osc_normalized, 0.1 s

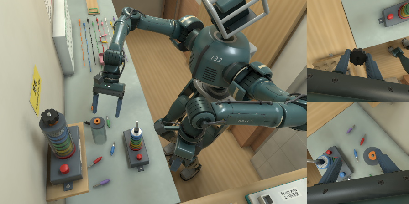R 611 5 199, 41 45 -80, 74 -67 0, 79. L 526 326 256, 19 4 -98, -74 -65 -17, 35. Base. Camera 788 509 856, -42 -52 -74, -84 54 9

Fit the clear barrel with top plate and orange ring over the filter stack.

[0.071, -0.032, -0.023, -0.001, 0.003, -0.081, -0.48, 0.000, 0.000, 0.000, 0.000, 0.000, 0.000, 1.00, 0.000, 0.000, 0.000]
